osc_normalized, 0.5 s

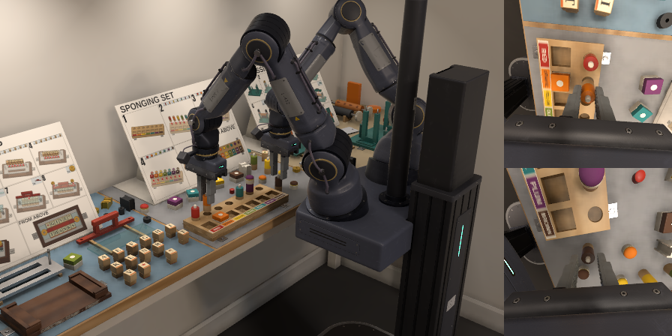R 327 60 61, 0 0 -100, 100 -9 0, 29. L 349 337 73, 0 0 -100, 100 0 0, 21. Base. Camera -778 1435 840, 61 -69 -40, -75 -66 1

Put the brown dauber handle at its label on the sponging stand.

[0.002, 0.003, -0.098, -0.003, 0.003, -0.002, 1.00, 0.001, 0.005, -0.112, 0.000, 0.000, 0.000, 1.00, 0.000, 0.000, 0.000]
